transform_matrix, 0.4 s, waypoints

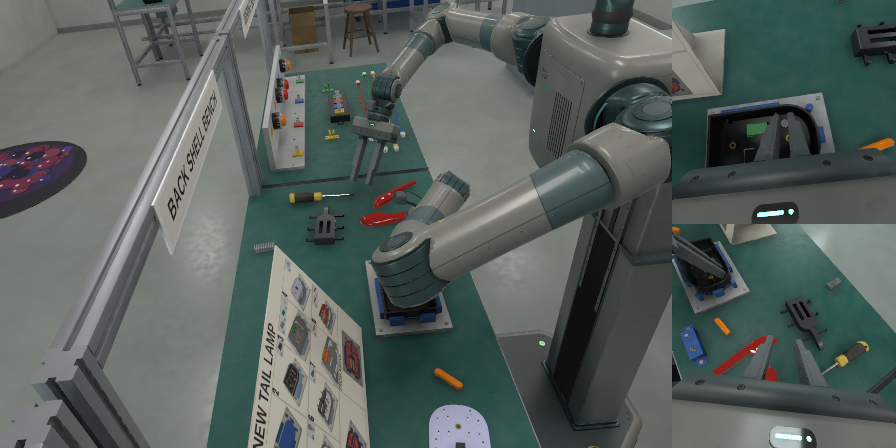R 508 -286 971, 36 47 -81, 79 -61 0, 39. L 470 23 888, 52 0 -85, 0 -100 0, 14. Base. Camera 565 895 1705, 2 -80 -60, -99 5 -10
right matrix: 0.494 0.792 0.360 0.508 0.640 -0.611 0.467 -0.286 0.589 0.000 -0.808 0.971; gripper: 0.039
left matrix: 0.853 0.003 0.523 0.470 0.003 -1.000 0.001 0.023 0.523 0.001 -0.853 0.888; gripper: 0.014
base: 0.000 0.000 0.000

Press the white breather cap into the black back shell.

right matrix: 0.493 0.793 0.359 0.508 0.641 -0.610 0.467 -0.286 0.589 0.000 -0.808 0.971
left matrix: 0.855 0.003 0.518 0.471 0.003 -1.000 0.001 0.024 0.518 0.000 -0.855 0.874; gripper: 0.000
